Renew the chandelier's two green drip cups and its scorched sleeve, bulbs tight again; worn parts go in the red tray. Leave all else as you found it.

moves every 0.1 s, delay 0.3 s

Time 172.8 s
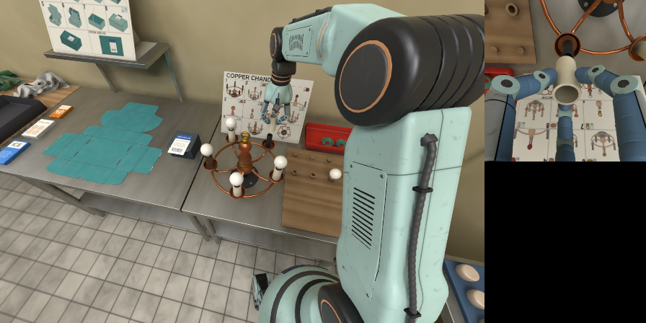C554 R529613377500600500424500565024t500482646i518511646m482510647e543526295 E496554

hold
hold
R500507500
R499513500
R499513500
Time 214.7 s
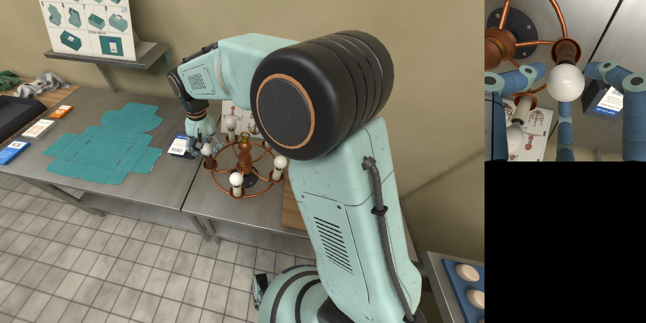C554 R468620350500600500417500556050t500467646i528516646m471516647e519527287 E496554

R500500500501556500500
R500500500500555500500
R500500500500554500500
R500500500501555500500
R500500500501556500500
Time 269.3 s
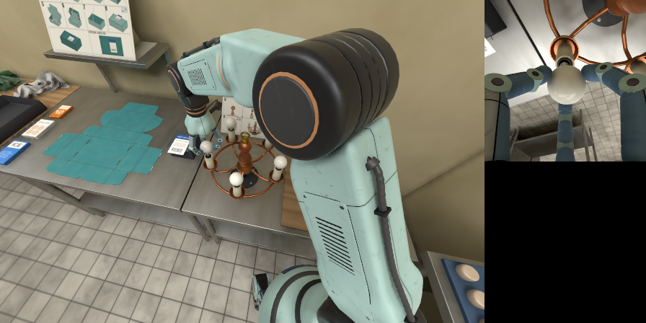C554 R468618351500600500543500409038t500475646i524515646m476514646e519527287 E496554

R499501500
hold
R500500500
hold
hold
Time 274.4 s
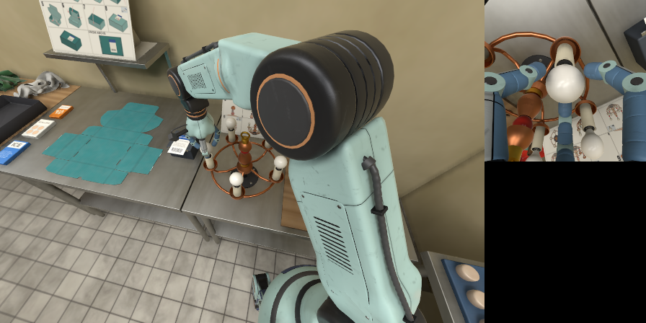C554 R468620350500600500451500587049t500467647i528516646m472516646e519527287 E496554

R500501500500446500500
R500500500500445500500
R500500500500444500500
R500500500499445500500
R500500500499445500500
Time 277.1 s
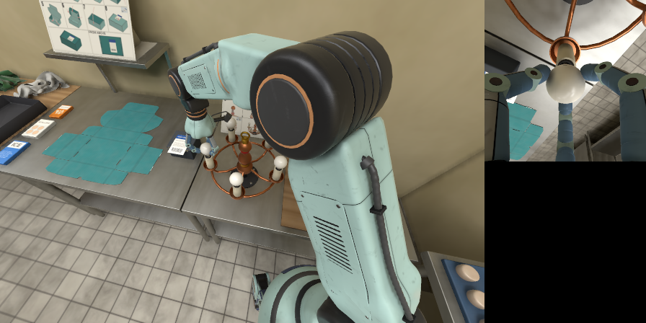C554 R468620350500600500450500413039t500473646i524514646m477514646e519527287 E496554

R500499500500555500500
R500499499500556499500
R500499499500555499500
R500499500501555500500
R500499500501555500500
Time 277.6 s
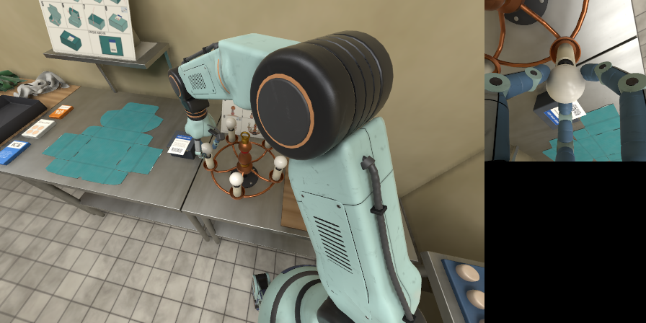C554 R468620350500600500400500498039t500473646i524514646m477514646e519527287 E496554

R500499499500555500500
R499499500500554500500
R499499500501555500500
R500499500501555500500
R500499500500556500500
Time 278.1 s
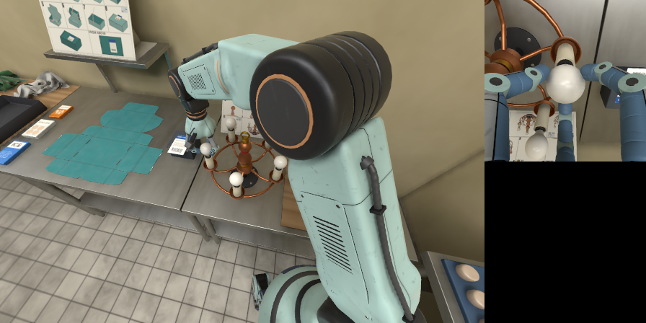C554 R468621350500600500447500585039t500472646i524513646m476513646e519527287 E496554

R500499500500556500500
R500499500500555500500
R500499500500555499500
R500499500500555499500
R499499500501556500500
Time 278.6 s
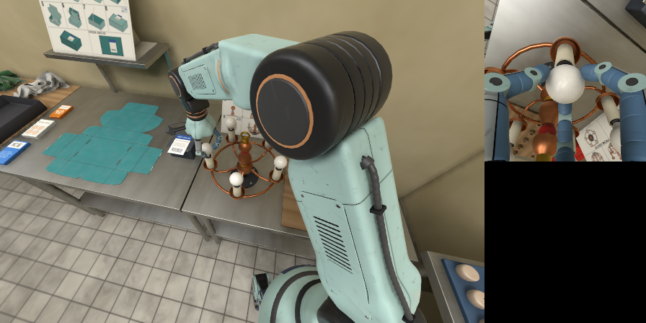C554 R468621350500600500546500589039t500473646i524514646m476513646e519527287 E496554

R500499500501556500500
R500499500500555500500
R500500500500555500500
R500499500501555499500
R500499500500551499500t500511496i487493495m514491494
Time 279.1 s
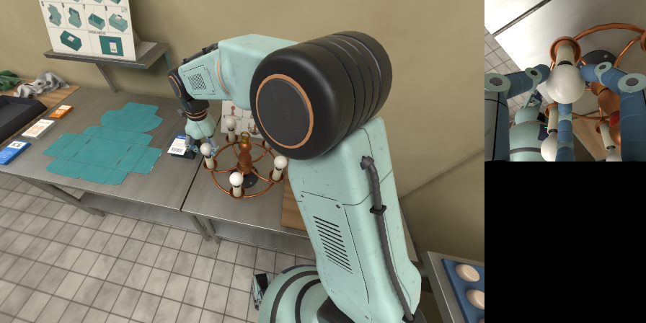C554 R468621350500600500600500506039t500473646i524514646m476514646e519527287 E496554

R500499499500532500500t500504499i495498499m505497499
R500499499500507500500t500499500i501500500m499501500
R500499499500478500500t500497500i502501500m497502500
R500500500500456500500t500497500i503502500
R500500500500447500500m498501500
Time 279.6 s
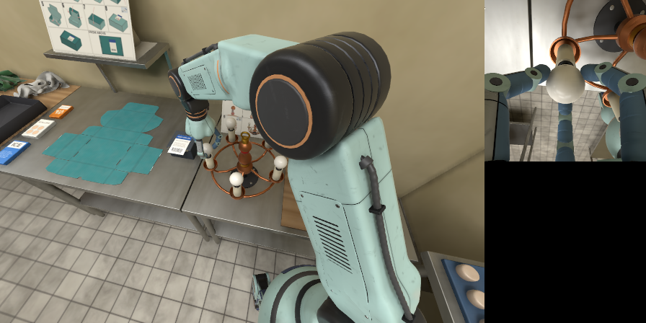C554 R468621350500600500581500442041t500472647i525514646m476514647e519527287 E496554

R500500500499446500500
R500500500499444500500t500499500m499501500
R500500500500445500500t500498500m499501500
R500500500500445500500m499501500
R500500500499446500500
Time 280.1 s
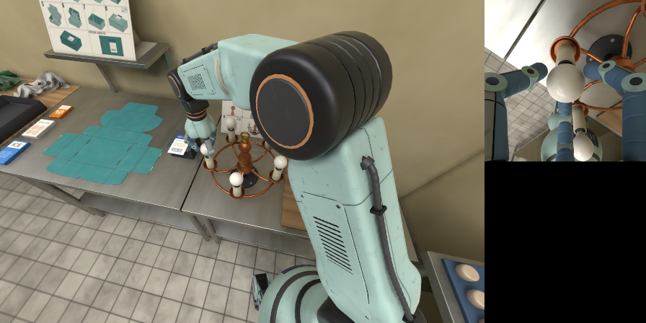C554 R468621350500600500595500530047t500469647i528516646m473516646e519527287 E496554

R500500500499444500500m499500500
R500500500499444501500i501500500
R500500500499446501500
R501500500500445500500
R500500500500445500500
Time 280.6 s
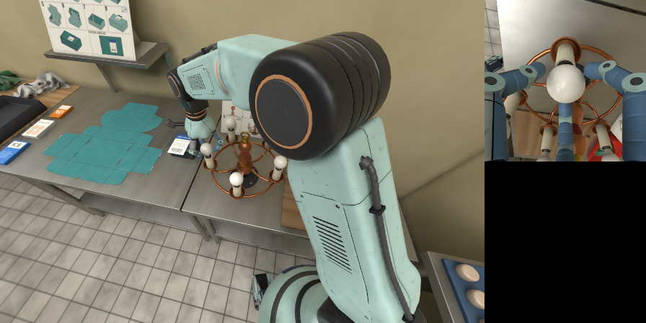C554 R468621350500600500532500595049t500467647i528516646m472516646e519527287 E496554

R500500500500445500500
R500500500499446500500
R500500500499445500500
R500500500500444500500
R500500500500445500500
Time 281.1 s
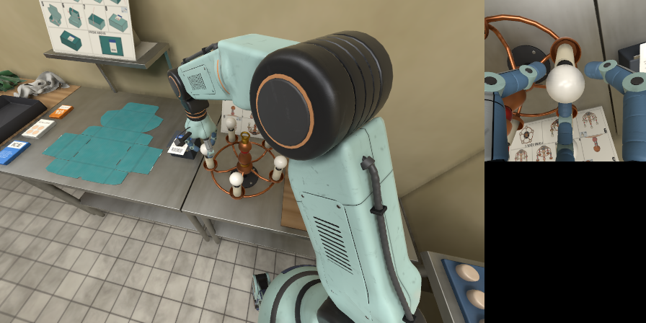C554 R468621350500600500428500570050t500467647i529516646m471516646e519527287 E496554

R500500500499445500500
R500500500499445500500
R500500500500445500500
R500500500500446500500
R500500500500445500500
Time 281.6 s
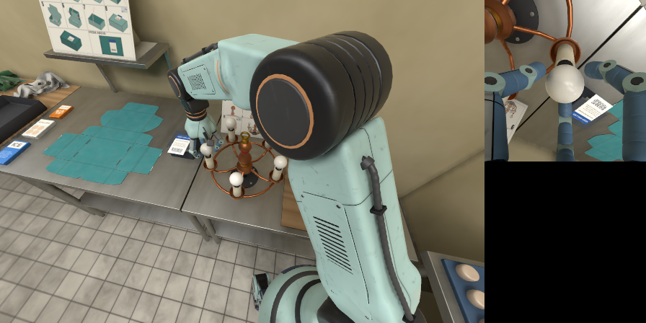C554 R468621350500600500401500483050t500467647i529516646m471516646e519527287 E496554

R500500500499445500500
R500500500499445500500
R500500500500446501500
R500500500500445501500
R500500500500448500500t500505500i496498500m504498500
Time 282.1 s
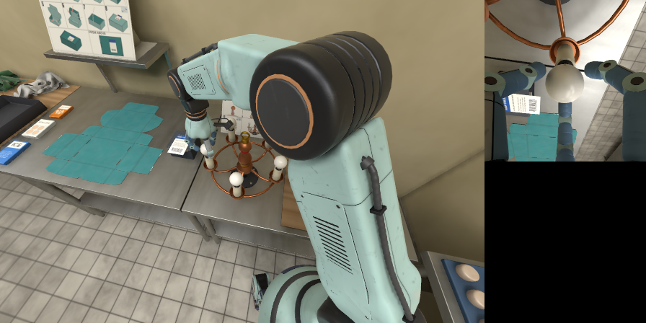C554 R468621350500600500473500404050t500467647i529516646m471516646e519527287 E496554

R500500500500467500500
R500500500500487500500t500505500i496498500m504498500
Rt500501500i496498500m504498500
Ri499499500m501500500
Rt500507498i493496498m507496498
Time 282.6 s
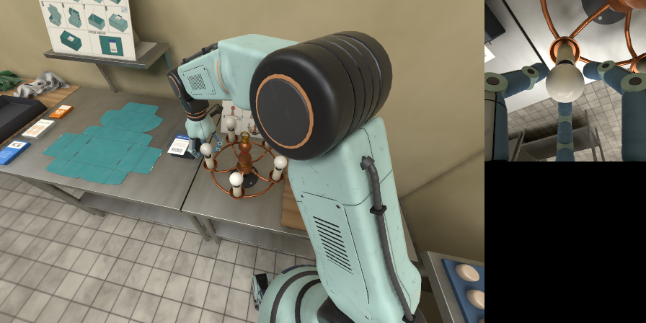C554 R468621350500600500542500409043t500471647i526515647m474515647e519527287 E496554

Rt500513495i486492494m514492494
R500500500500504500500t500517493i481489490m520489490
R500500500500523500500i481489491m519489491
R500500499500543500500
R500499499500553500500m518489492
R500499500500556500500i482490492
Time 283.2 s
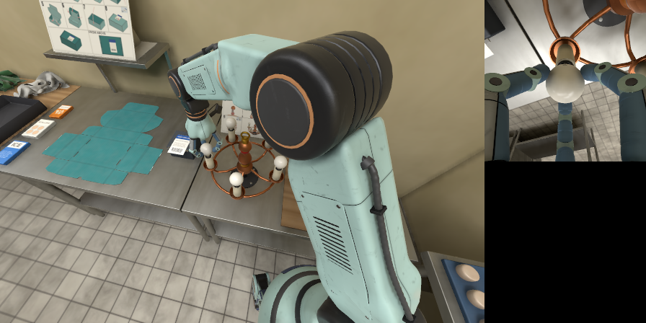C554 R468621350500600500536500407039t500473646i524514646m477514646e519527287 E496554

R500499500500555500500
R500499499501555500500
R500499499501555499500
R500499499500555499500
R500499499500555500500
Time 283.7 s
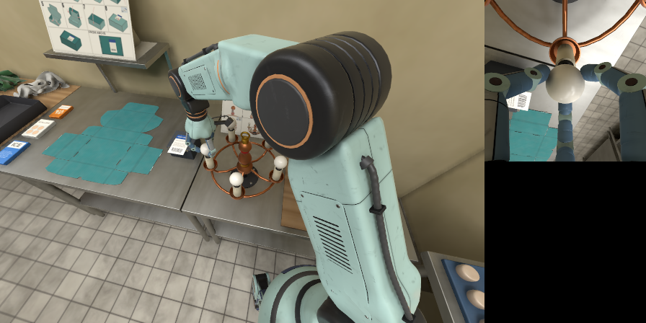C554 R468621350500600500434500425038t500472646i524514646m476513646e519527287 E496554

R500500499500554500500
R500499499500555500500
R500499499501555500500
R500500499501556500500
R500499499500556500500
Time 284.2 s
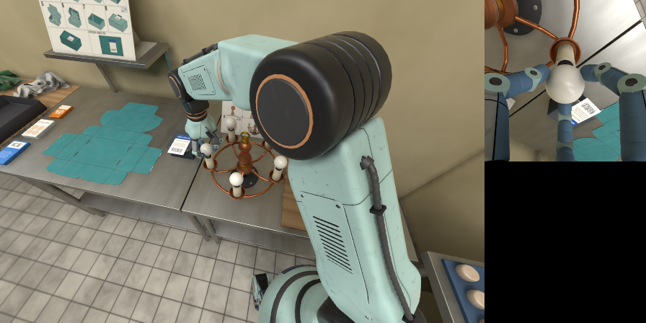C554 R468621350500600500402500518038t500473646i523514646m476513646e519527287 E496554

R500499500500555500500
R500500500500555500500t500515495i483488492m519489491
R500499499500555500500
R500499499500555499500
R500500500500555499500
